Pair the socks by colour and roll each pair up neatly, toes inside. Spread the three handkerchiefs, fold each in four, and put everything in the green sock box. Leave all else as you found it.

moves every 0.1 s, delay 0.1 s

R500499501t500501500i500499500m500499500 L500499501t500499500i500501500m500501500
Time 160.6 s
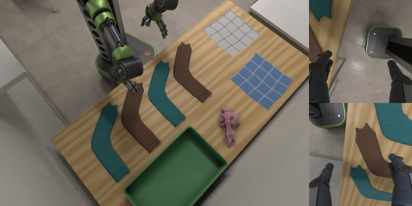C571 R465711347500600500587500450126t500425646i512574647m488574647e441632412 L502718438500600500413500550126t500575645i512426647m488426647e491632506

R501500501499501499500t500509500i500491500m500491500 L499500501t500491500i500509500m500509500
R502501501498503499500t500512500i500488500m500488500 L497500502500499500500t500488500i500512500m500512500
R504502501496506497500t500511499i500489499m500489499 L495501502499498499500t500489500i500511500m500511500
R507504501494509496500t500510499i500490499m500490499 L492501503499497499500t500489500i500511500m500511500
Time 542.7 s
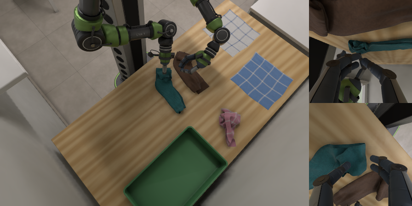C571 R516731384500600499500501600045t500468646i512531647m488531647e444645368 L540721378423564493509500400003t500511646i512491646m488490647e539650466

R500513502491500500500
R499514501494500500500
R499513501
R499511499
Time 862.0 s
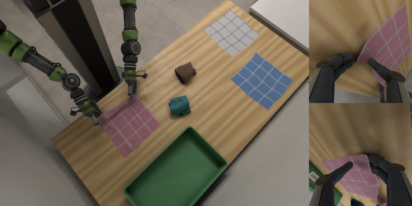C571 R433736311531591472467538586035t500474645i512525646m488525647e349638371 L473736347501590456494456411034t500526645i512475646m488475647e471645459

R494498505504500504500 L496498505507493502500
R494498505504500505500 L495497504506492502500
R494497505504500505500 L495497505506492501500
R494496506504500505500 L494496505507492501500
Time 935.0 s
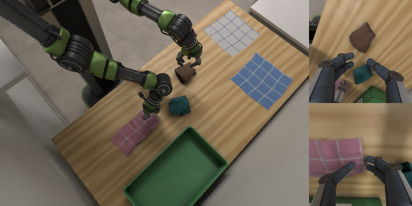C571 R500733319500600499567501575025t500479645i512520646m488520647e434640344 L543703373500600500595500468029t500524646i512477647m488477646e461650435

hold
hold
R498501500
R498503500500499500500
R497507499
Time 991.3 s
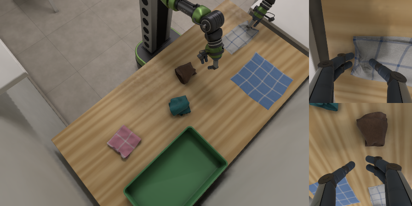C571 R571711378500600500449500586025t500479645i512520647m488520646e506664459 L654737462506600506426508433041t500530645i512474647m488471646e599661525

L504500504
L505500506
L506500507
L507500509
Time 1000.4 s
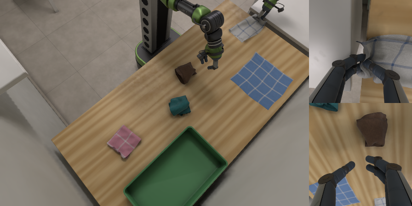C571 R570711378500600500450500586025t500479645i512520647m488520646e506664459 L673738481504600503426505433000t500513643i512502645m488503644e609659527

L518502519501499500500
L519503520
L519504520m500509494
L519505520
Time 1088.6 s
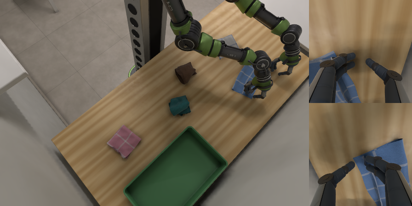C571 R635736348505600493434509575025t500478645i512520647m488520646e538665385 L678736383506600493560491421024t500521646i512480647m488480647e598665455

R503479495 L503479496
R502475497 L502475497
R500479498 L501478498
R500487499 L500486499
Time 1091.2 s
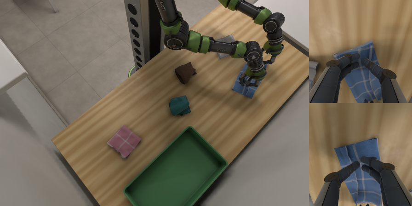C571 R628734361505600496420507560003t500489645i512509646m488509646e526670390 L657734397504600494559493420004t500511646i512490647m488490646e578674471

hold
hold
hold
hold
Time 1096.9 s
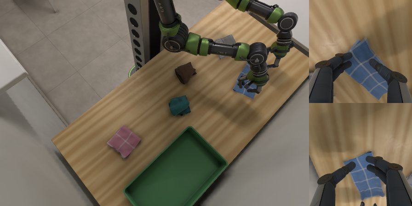C571 R617720348501600500431501572026t500479644i512521646m488522646e522671387 L660729394500600499517499401041t500530646i512472647m488471647e588671465

R456489482500507501500 L497498505500518500500i500499500
R456490483500507500500 L497498505500518500500
R456490484500507500500 L496499505500519500500
R456491485500507500500 L496500505500519500500
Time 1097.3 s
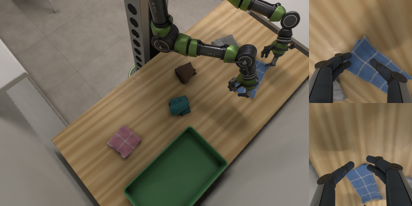C571 R602717342501600500437500578029t500476645i512522646m488522646e512674389 L659728396500600499495499400042t500530646i512471647m488471647e589671465

R456491486500507501500i500501500 L496501505500519500500
R455492487500506501500 L496503505500518500500
R454492487499506500500 L496504505500518500500
R452493488499506500500 L495505505500518500500
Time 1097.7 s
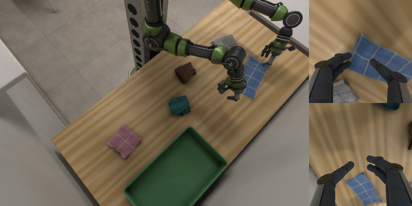C571 R589714338501600500443500582029t500476645i512523646m488522646e505675392 L658729397500600499476499403042t500530646i512471647m488471647e591670464

R452494489500506500500 L495505504500518500500
R455495490500506501500 L495505504500517500500
R462497492500505501500 L497504503500514500500
R471498494500504501500 L497504502499510500500
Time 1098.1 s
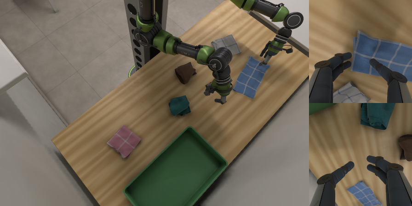C571 R573712334501600500449500586029t500476645i512523646m488522646e495675397 L656731398500600499457499410042t500530646i512471647m488471647e593670464

R482499496 L498503502500506500500
hold
R497499500
hold
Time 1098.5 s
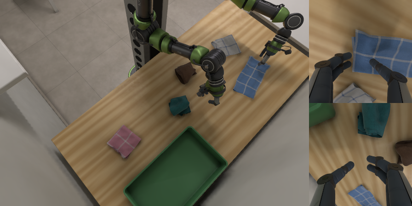C571 R567712333500600500451500587029t500476645i512523646m488522646e492675400 L656732399500600499450499413042t500530646i512471647m488471647e593669463

L499499500
hold
L500500500
L500502500
L500505501
L499508501
L499510501
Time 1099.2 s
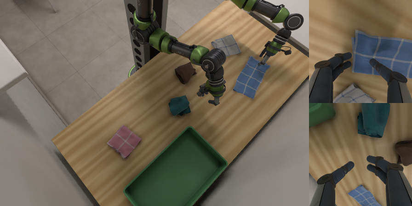C571 R567712333500600500451500587029t500476645i512523646m488522646e492675400 L656733399500600499450499413042t500530646i512471647m488471647e594669463

L499512500
L499511500
L500508500
L500505500
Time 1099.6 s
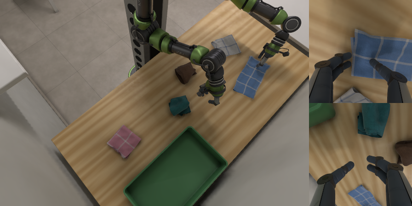C571 R567712333500600500451500587029t500476645i512523646m488522646e492675400 L656737399500600499450499413042t500530646i512471647m488471647e594669463

hold
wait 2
L499500501
L499501501
L499503501
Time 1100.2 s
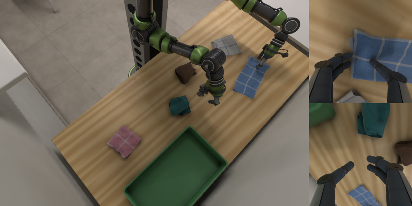C571 R567712333500600500451500587029t500476645i512523646m488522646e492675400 L656738399500600499450499413042t500530646i512471647m488471647e594669463

L499504500
L499504500
L499505501
L499505501
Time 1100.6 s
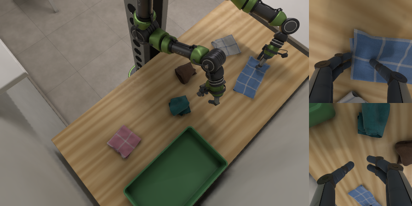C571 R567712333500600500451500587029t500476645i512523646m488522646e492675400 L656739398500600499450499413042t500530646i512471647m488471647e595669462

hold
hold
L499505501501500501500t500496500i500504500m500504500
L499504500t500495500i500505500
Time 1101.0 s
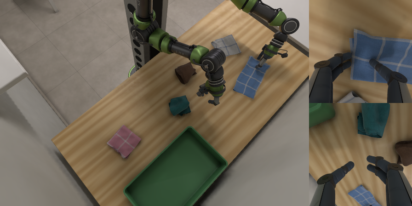C571 R567712333500600500451500587029t500476645i512523646m488522646e492675400 L656739398500600499450499413042t500530645i512471646m488471646e595668462

L499504500501499501500
L498503499t500495500i500505500m500504500
L497503499t500495500i500505500m500504500
L496504499501500500500m500504500
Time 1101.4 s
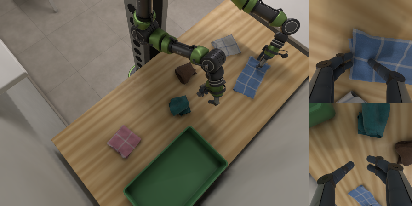C571 R567712333500600500451500587029t500476645i512523646m488522646e492675400 L656739398499600499451499413031t500524645i512476646m488476646e595668462

L496504499t500496500i500505500m500504500
L496503499t500496500m500504500
L497504499t500496500i500504500m500504500
L497504499t500496500i500504500m500504500
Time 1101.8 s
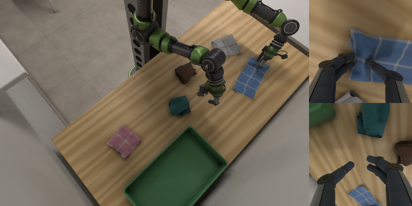C571 R567712333500600500451500587029t500476645i512523646m488522646e492675400 L655739397499600500451499413023t500520645i512479646m488480646e595668461

L497504499i500504500m500504500
L497504499t500497501i500504500m500504500
L497504498t500497501i500504500m500504500
L496504498t500497501i500504500m500504500
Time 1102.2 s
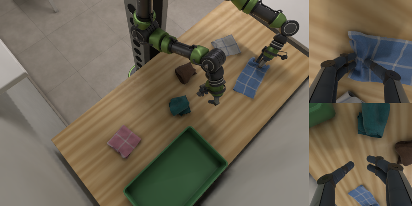C571 R567712333500600500451500587029t500476645i512523646m488522646e492675400 L655739396499600500451499413014t500516645i512483646m488485646e595668461

Lt500497500i500504500m500505500
L497504499t500497501i500505500m500505500
L497504499t500497501m500505500
L496504498t500496501i500505500m500505500
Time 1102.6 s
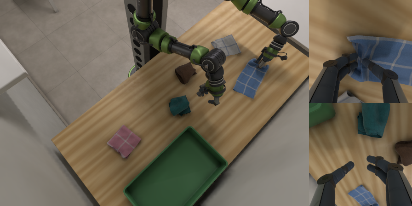C571 R567712333500600500451500587029t500476645i512523646m488522646e492675400 L654739395499600500451499413007t500512645i512486647m488488647e595668461

Lt500496500i500505500m500505500
L497504500t500496501i500506500m500506500
Lt500498500i500506499m500506499
Lt500501500i500507499m500507499
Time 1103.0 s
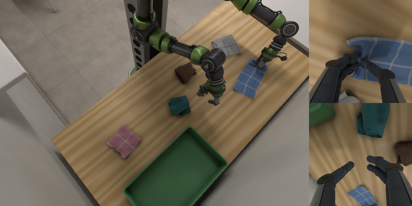C571 R567712333500600500451500587029t500476645i512523646m488522646e492675400 L654739394500600500451500413002t500509646i512488648m488491648e595668460

Li500508499m500503499
hold
Lt500499500i500508499
Li500508499
Li500509499
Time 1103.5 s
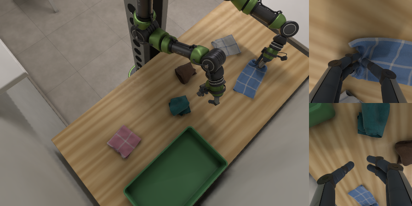C571 R567712333500600500451500587029t500476645i512523646m488522646e492675400 L654739394500600500451500413002t500511646i512492648m488493648e595668460

L497506500t500489495i500511495m500510496
Lt500479490i500517491m500518492
Lt500473484i500522487m500522488
Lt500474485
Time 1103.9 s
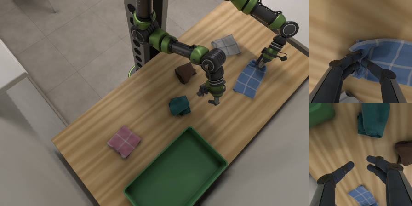C571 R567712333500600500451500587029t500476645i512523646m488522646e492675400 L654739394500600500451500413000t500510645i512494647m488494647e595668460

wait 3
L497502501501500500500
L497499501502500500500
L497495501502501499500
L497490500502501499500i500521489
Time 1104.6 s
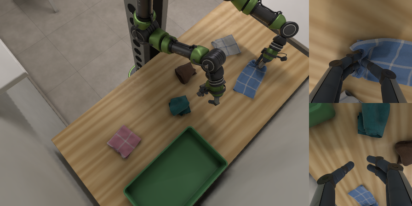C571 R567712333500600500451500587029t500476645i512523646m488522646e492675400 L654739394500600501451501413000t500510645i512494647m488494647e595668460

L497486499503501498500
L497484497503500498500
L496484495504500498500
L496484494503500498500
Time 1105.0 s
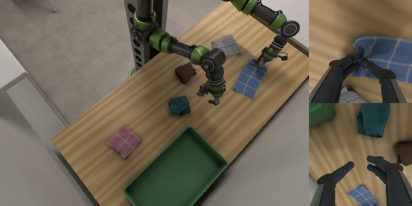C571 R567712333500600500451500587029t500476645i512523646m488522646e492675400 L653735393502600504450505413000t500510645i512494647m488494647e593668460

L496485493503500498500
L495487493503500499500
L495489493503500499500
L496492494
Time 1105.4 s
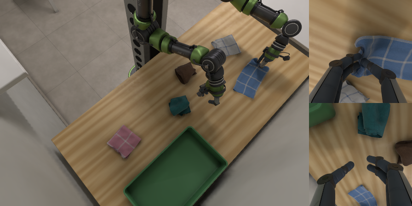C571 R567712333500600500451500587029t500476645i512523646m488522646e492675400 L652730391504600508450509414000t500509645i512494647m488494647e593668458

L497495497
hold
hold
hold
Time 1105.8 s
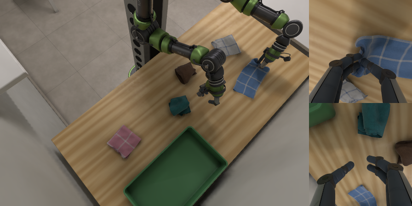C571 R567712333500600500451500587029t500476645i512523646m488522646e492675400 L651728390504599510450510414000t500509645i512494647m488494647e593668457

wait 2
L497497498501500499500
L494494496
L491491492502500498500
L488489489502500498500
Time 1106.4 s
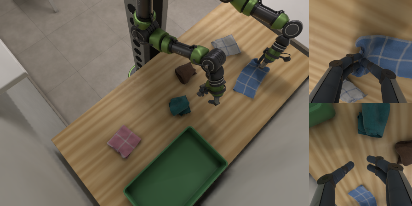C571 R567712333500600500451500587029t500476645i512523646m488522646e492675400 L650727388505599511451512414000t500509645i512494647m488494647e592668457

L487489486503500497500
L487488483503500497500
L486490481504500497500
L487491479505500497500
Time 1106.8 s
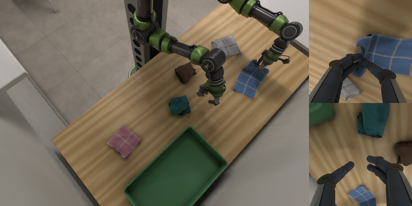C571 R567712333500600500451500587029t500476645i512523646m488522646e492675400 L646724384508599514451516414000t500509645i512494647m488494647e591668455

L487494479505500497500
L487496478506500497500
L486500478507500496500
L486503478508500496500
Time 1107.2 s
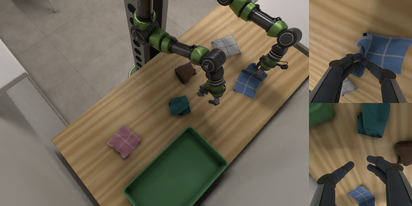C571 R567712333500600500451500587029t500476645i512523646m488522646e492675400 L642722376512597521452524416000t500509645i512494647m488494647e591666450

L487508479508500495500
L488510480508500495500
L489513482508500495500
L489515483508500495500
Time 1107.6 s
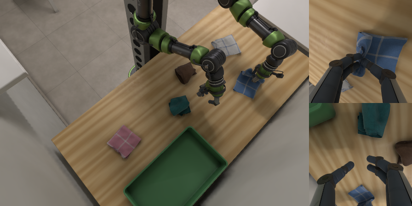C571 R567712333500600500451500587029t500476645i512523646m488522646e492675400 L637725369518593531454536419000t500509645i512494647m488494647e591661440

L490517484508500495500
L490518484508500495500
L491518485508500495500
L492517487508500495500
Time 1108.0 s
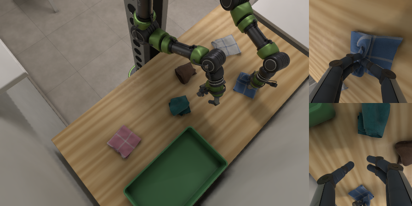C571 R567712333500600500451500587029t500476645i512523646m488522646e492675400 L634731363523588541456547423000t500509645i512494647m488494647e591655430

L494514490507500496500
L495510493505501497500
L497506497503501498500
L498502499
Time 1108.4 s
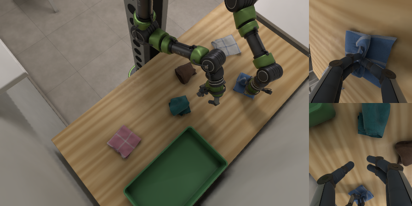C571 R567712333500600500451500587029t500476645i512523646m488522646e492675400 L632735360527584547458554427000t500509645i512494647m488494647e592649422

hold
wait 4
L500499502
L500499503
hold
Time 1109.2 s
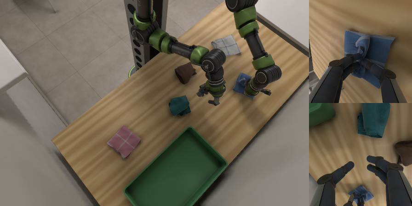C571 R567712333500600500451500587029t500476645i512523646m488522646e492675400 L632736360528584547458555428000t500509645i512494647m488494647e592647420

hold
hold
L500499500495499503500t500476486m500521489
L500498499490499506500t500483491i500514492m500514493
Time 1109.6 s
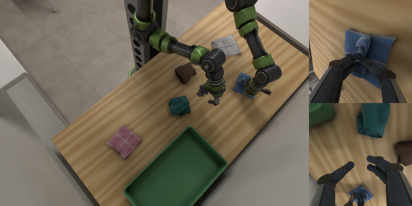C571 R567712333500600500451500587029t500476645i512523646m488522646e492675400 L632736360527584546458554427000t500509645i512494647m488494647e592648421

L499498500485499508500t500497497i500500497m500500497
L499498500484500509500t500508500i500490499m500491499
L498498500484500508500t500510501i500489500m500490500
L499498499484500508500t500510502i500490501m500490501
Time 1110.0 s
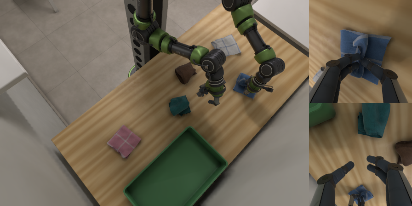C571 R567712333500600500451500587029t500476645i512523646m488522646e492675400 L632736359519592533454538420006t500512644i512489646m488489646e592655429

L498500499485500508500t500504501i500496501m500495501
L499500499485500509500i500499500m500499500
L499501500485500509500
L500501501484500509500t500499500
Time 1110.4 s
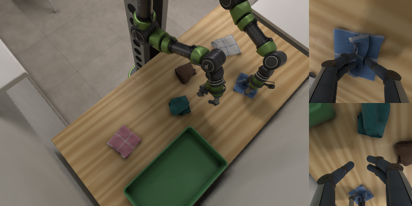C571 R567712333500600500451500587029t500476645i512523646m488522646e492675400 L631736358508599514451516414019t500519645i512483647m488483647e592660438

L500501502484500509500
L500500501485500508500
L499499499488500506500
L498499498491500505500
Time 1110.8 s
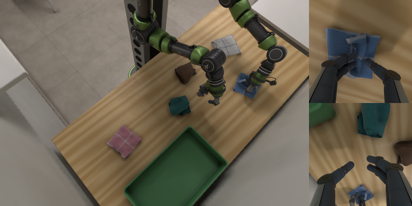C571 R567712333500600500451500587029t500476645i512523646m488522646e492675400 L631736358499600498451498413018t500518645i512483647m488483647e592663443

L497499496
L497499495
L496495494
L496489495
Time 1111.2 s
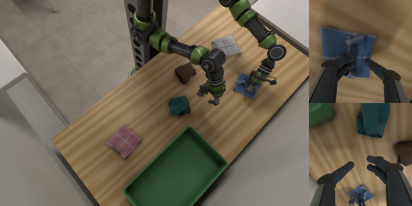C571 R567712333500600500451500587029t500476645i512523646m488522646e492675400 L630736356496600492451491413018t500518645i512483647m488483647e592663444

L496483497
L498479499
L500476502
L502475505
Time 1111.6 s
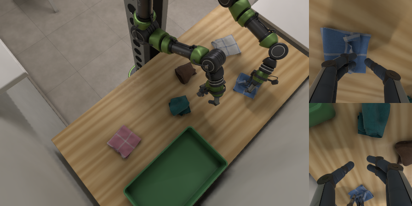C571 R567712333500600500451500587029t500476645i512523646m488522646e492675400 L629730355496600492451491413018t500518645i512483647m488483647e592664445

L502482505
hold
hold
hold
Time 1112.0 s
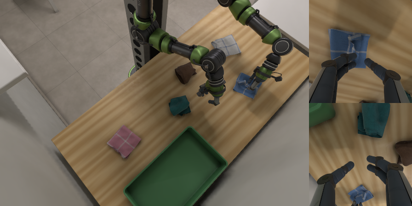C571 R567712333500600500451500587029t500476645i512523646m488522646e492675400 L630725356496600492451491413018t500518645i512483647m488483647e591664446

L501499505t500496500i500504500m500504500
L503499510t500495500i500505500m500505500
L506499516501500499500t500495500i500505500m500505500
L508499520t500499500i500501500m500501500
L508499522t500494497i500505498m500505498
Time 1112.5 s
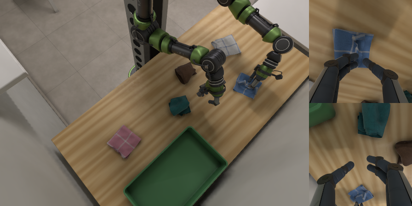C571 R567712333500600500451500587029t500476645i512523646m488522646e492675400 L631725359496600493451492413008t500513645i512488647m488487647e591665448

L508500523501500500500t500498500i500502500m500503500
L508504523t500495498i500504499m500504499
L507508522t500491496i500507497m500507497
L505515518t500502501i500499501m500499501
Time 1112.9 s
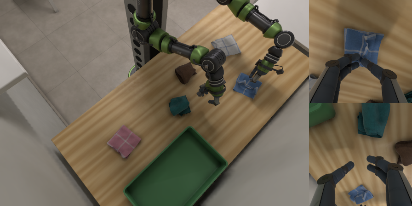C571 R567712333500600500451500587029t500476645i512523646m488522646e492675400 L635726367496600494451493413000t500507643i512492645m488492645e590667453

L503519512t500500501i500501500m500501500
L501521507t500497499i500503499m500503499
L500521503t500503502i500498501m500498501
L499519502
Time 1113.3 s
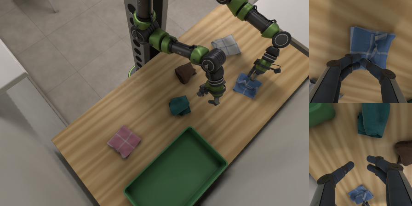C571 R567712333500600500451500587029t500476645i512523646m488522646e492675400 L635733370496600494451493413000t500506643i512494645m488494645e590668454

L500515501t500505502
L500509501
hold
hold
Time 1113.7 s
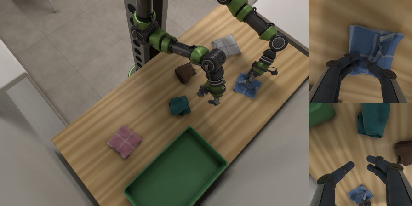C571 R567712333500600500451500587029t500476645i512523646m488522646e492675400 L636738371496600494451493413003t500511645i512490646m488491646e591667454

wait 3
L499500500
L499501500
L499502500
L499502501
L499502501
